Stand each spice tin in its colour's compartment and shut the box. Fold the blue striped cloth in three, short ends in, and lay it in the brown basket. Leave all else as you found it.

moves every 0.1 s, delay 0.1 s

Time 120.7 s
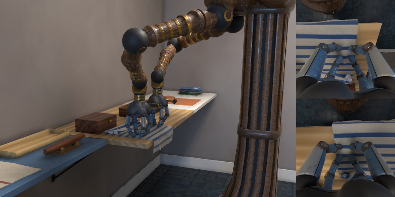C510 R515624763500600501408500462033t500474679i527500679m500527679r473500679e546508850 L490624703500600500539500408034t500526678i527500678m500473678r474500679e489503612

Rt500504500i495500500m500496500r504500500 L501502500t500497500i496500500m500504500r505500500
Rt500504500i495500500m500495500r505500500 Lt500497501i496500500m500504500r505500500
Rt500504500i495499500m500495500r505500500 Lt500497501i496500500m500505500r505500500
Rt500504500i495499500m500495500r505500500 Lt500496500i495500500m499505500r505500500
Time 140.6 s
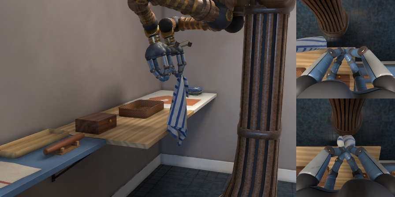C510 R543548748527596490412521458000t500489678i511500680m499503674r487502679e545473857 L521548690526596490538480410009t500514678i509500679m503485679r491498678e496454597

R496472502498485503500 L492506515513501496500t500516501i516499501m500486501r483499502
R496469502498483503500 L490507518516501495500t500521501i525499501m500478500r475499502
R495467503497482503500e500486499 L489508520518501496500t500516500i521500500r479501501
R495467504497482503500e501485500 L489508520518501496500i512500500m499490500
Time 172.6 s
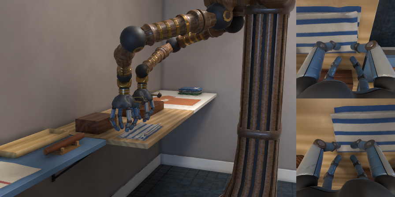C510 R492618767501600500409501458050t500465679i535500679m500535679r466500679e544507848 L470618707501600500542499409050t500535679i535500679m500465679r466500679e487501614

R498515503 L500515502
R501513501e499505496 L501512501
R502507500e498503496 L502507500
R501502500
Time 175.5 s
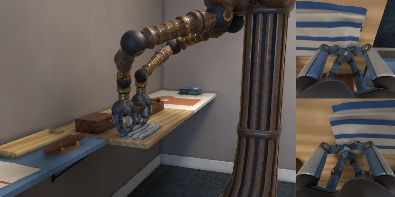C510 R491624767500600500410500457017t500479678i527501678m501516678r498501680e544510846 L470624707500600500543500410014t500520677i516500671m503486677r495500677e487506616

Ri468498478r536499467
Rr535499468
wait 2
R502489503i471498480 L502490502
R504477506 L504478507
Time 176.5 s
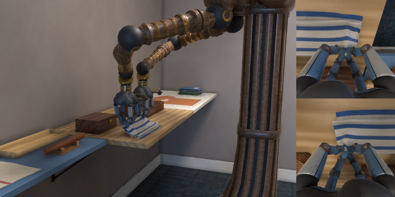C510 R494611773499600500409499458013t500482676i519502674m501514676r498501677e547504853 L472612715500600500542500409009t500518676i515501671m503489676r495499677e485500618

R517482539500501499500 L514482539499501500500
R519489543 L517489543499501500500
R520495546500501500500e532489527 L518494545500501500500
R520498547e533488525 L519498546e490509545
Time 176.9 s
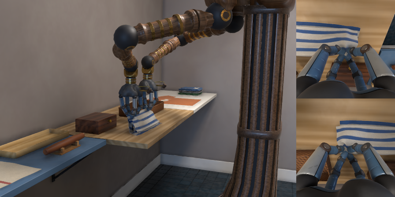C510 R501605790499600499409499459013t500482677i519502674m501514676r498501677e559496866 L478605732500600500541500409010t500518676i515501671m503488676r495499677e479500632

R520499547e533490523 L519499546e492508547
R519499547e534490521 L519500547e494508548
R519500547501500499500e534491519 L519500546
R519499547e534491517 L519500546
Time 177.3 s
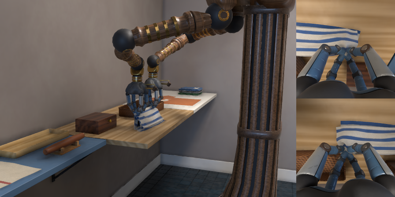C510 R509605811499600499409499460013t500482677i519502674m501514676r498501677e575491877 L486605753500600500541500409010t500518676i515501671m503488676r495499677e475503652

R519499546e533490515 L518499546
R519500546e532490513 L518499546
R519499546e533489512 L519500545
R519499546e531489510 L519500545
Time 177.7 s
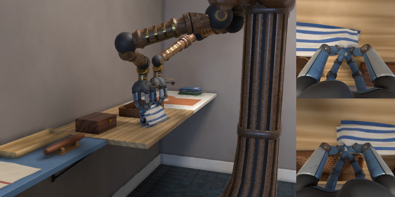C510 R517605832500600500409500460013t500482677i519502674m501514676r498501677e591486884 L494605774500600499541499409010t500518676i515501671m503488676r495499677e476506673

R519499546e530492508 L518499545
R518499546e529491507 L518499545
R518499545e527493505 L518499545
R518499546e525493504 L517500545
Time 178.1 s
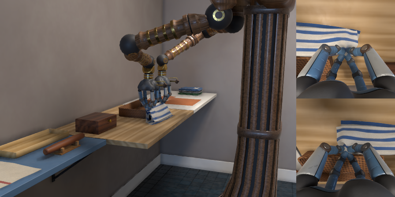C510 R525605852500600500409500460013t500482677i519502674m501514676r498501677e606481889 L503605795500600499541499409009t500518676i515501671m503488676r495499677e480508694

R516499546e522494503 L515500546
R512499547e519498502 L512499547
R508498547e513499501 L506498547
R505499545e507502500 L503499545
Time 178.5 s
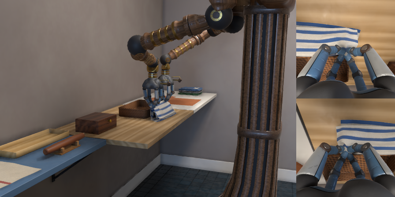C510 R531605873500600500409500460013t500482677i519502674m501514676r498501677e617479890 L509605816500600499541499409009t500518676i515501671m503488676r495499677e488509714

R502499536e503503500 L501499536
R502499525e501503500 L500499524
R501498511e499503500 L500500511
R500497503
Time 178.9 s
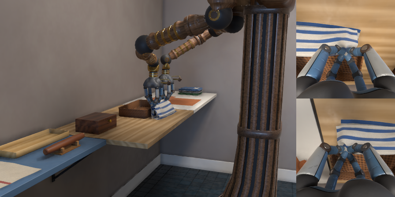C510 R532605888500600499409500460013t500482677i519502674m501514676r498501677e621479890 L509605830500600499541499409009t500517676i515501671m503488676r495499677e497508729

hold
hold
hold
L500499499
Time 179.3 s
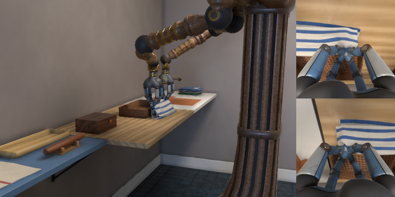C510 R532605888500600500409500460013t500482677i519502674m501514676r498501677e621478890 L509605830500600500541500409009t500518676i515501671m503488676r495499677e497508730

R500499500 L499499499
R489498503501500502500 L488498502501500501500
R476498507501500503500 L475498507501500503500
R466499511502500504500e477510498 L465499511502500504500
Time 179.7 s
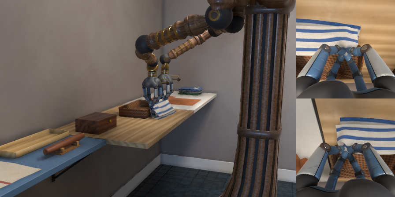C510 R528605890498600500409498460013t500482677i519502674m501514676r498501677e620479890 L505605832499600501541501409009t500518676i515501671m503488676r495499677e497508730

R461500514502500505500e473510497 L460500513502500505500e510496514
R460500514503500506500e475512496 L459500513502500507500e512493515
R463501514504500507500e478513495 L462501513503500508500e513496515
R466505512504500508500e481517495 L465506511504500508500e513504515
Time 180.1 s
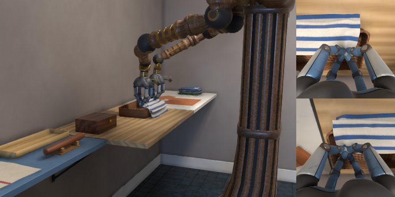C510 R511605896491600503409493460013t500482676i519502674m501514676r498501677e610483889 L488605838491600503540506409009t500517676i515501671m503489676r495499677e500506734

R467506512504500509500e483518495 L466507510504500509500e514505514
R470511511504500509500e485520494 L469511509504500509500e516507515
R474516509504500508500e486522494 L473516508504500509500e519510517
R483519506503500507500e490524494 L480519505503500507500
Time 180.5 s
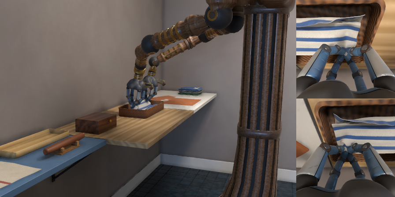C510 R496610902480598508410485459013t500482676i519502674m501514676r498501677e603489887 L474610844480598508539515409009t500517676i515501671m503489676r495499677e505507739

R491521503502500505500e494522494 L489521502502500505500
R499520500502500503500e495518495 L498520499
R504518498e497515496 L503518496
R505510498m499466474 L503510496
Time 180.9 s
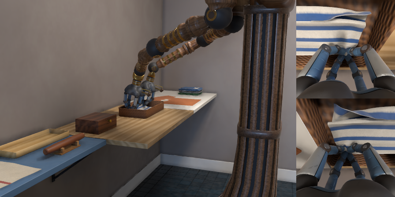C510 R492619903475596510411481458013t500482676i519502674m501514676r498501677e600497885 L470619845475596509539519410009t500517676i515501671m503489676r495499677e512512744

R503503498 L502504496
hold
hold
hold
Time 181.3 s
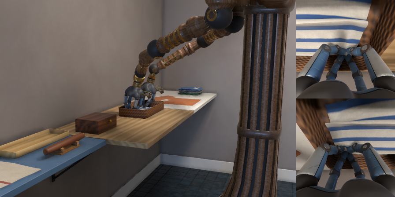C510 R493621903474596510411480458012t500482676i519502674m501514676r498502677e601499885 L470621845475596510538519410009t500517676i515501671m503489676r495499677e513514744

R501499499
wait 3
Rt500523485i472498481m499467475r534498469 Li479499486m497533474r535501470
Rt500515491i481498489m499478485r519498483 Lt500487492i487499493m497521484r521501482
Rt500501498i497498499m499499497r490498499 Lt500501499i502499503m497499497r495501496
Rt500491502i508498504m499513502r476499502 Lt500509503i512499507m497485502r479501502
Rt500490503i511498505m500514503r474499503 Lt500511504i514499508m498483504r477501503
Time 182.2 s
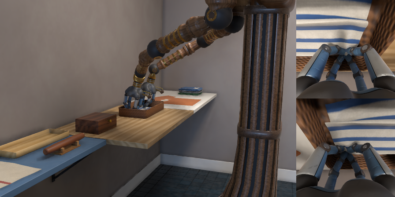C510 R493621903474596510411480458016t500480676i518501674m500516675r494501676e601498885 L470622845475596509538519410013t500519675i516500673m502486675r491500675e513514744

Rt500491503r478499503 Li512500506m499486504r481500504
Ri504500502m500505502r492499501 Lm500495502r493500502
Rt500496501 Lt500504501
R502496499r502500500 L503497498t500504501i505500502
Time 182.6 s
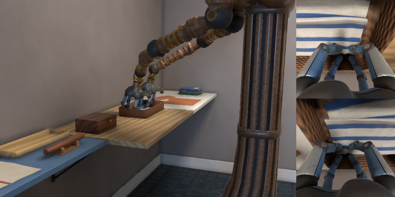C510 R493621903474596510411481459037t500472679i528500679m500528679r471500679e600498885 L470621845475596509538519410035t500527679i526500678m500472679r471500679e513514744

R504487498499500499500t500498501 L505487497500501499500
R507476497499500497500 L507475495499501498500t500502501
R508464495498500496500t500502500e502478504 L510463494499500496500t500499500i499500500
R510457493497500495500t500503499e501472505 L512455494498500494500t500498500i498500499
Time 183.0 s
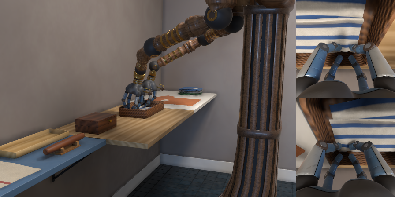C510 R495614902477597509410483459039t500469680i528500679m500528679r472500679e602495886 L472615844476597509538517409039t500530680i531500680m500472679r472500679e508511741

R511452494498500494500 L511451494498500494500i497500499
R511453494498500494500 L511452494497500494500e491478499
R509455495497500494500 L511454495497500493500e495476503
R508459495497500494500 L511458496498500494500
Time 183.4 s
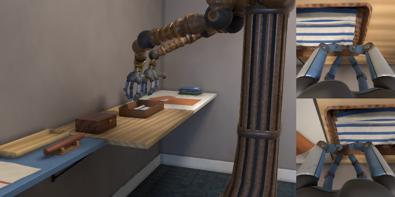C510 R500594900485599507409489460037t500472679i528500679m500528679r472500679e605481889 L477595842484599506539512409037t500528679i528500679m500472679r472500679e500501736

R507468496498500495500 L508467497498500495500
R505477497498500497500 L505478497
R503489498 L504489498499500498500
L502496498
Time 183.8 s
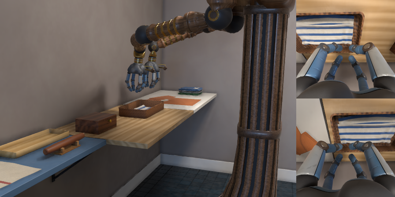C510 R503582899490599504409493460037t500472679i528500679m500528679r472500679e606472889 L480583841490599504540508409037t500528679i528500679m500472679r472500679e497495735

R500499498
hold
hold
hold
R501498498 L501498497
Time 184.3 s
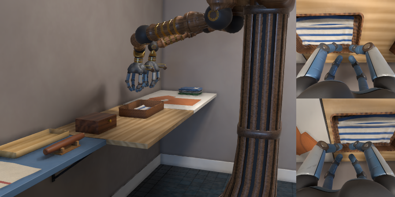C510 R503582899491599503409493460037t500472679i528500679m500528679r472500679e606472889 L480582841491600503540507409037t500528679i528500679m500472679r472500679e497494735

R501497497 L501498496
hold
hold
R501499498
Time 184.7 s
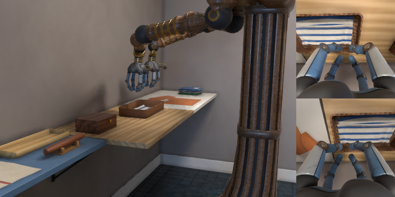C510 R503582899490599503409493460037t500472679i528500679m500528679r472500679e607472889 L480582840491599504540507409037t500528679i528500679m500472679r472500679e496494734

Re495500499
hold
hold
hold
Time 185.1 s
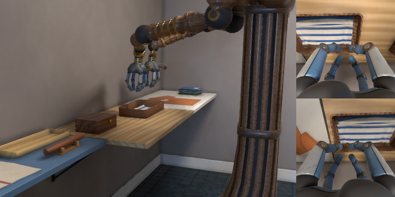C510 R503582899491599503409493460037t500472679i528500679m500528679r472500679e606471889 L480582840491600503540507409037t500528679i528500679m500472679r472500679e497494734

hold
hold
hold
hold
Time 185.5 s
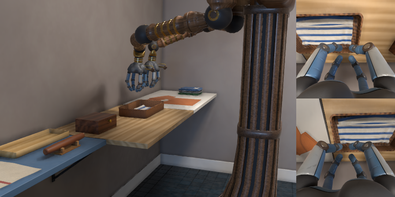C510 R503582899491599503409493460037t500472679i528500679m500528679r472500679e606471889 L480582840491600503540507409037t500528679i528500679m500472679r472500679e497494734

hold
hold
hold
hold
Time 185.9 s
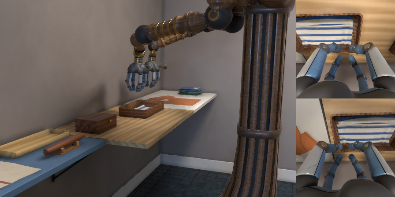C510 R503582899490599503409493460037t500472679i528500679m500528679r472500679e606471889 L480582840491600503540507409037t500528679i528500679m500472679r472500679e497494734

done
